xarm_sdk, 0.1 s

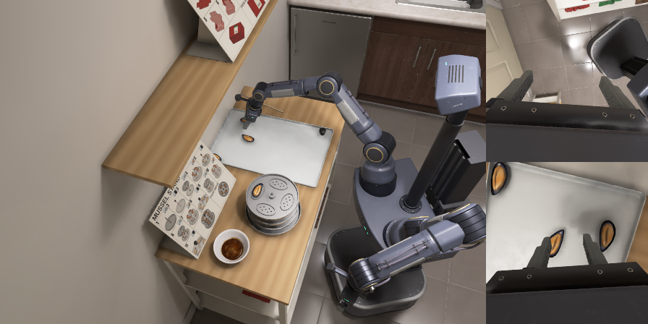R 580 -575 97, 40 -8 -92, -21 -98 0, 52. L 377 342 181, 6 -6 -100, -70 -71 0, 110. Base. Camera 664 682 1503, -2 -59 -81, -98 16 -10
right.set_servo_cartesian([579.7, -574.5, 97.4, -179.8, -23.8, -12.0])
right.set_gripper_position(399)
left.set_servo_cartesian([376.8, 342.5, 181.1, -179.9, -5.1, -44.5])
left.set_gripper_position(850)
base.move(0.0, 0.0, 0.0)

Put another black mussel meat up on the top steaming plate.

right.set_servo_cartesian([577.1, -626.8, 83.1, -179.9, -24.4, -20.4])
left.set_servo_cartesian([376.8, 342.8, 181.0, -180.0, -5.1, -44.5])
base.move(-0.1, 0.1, 0.0)
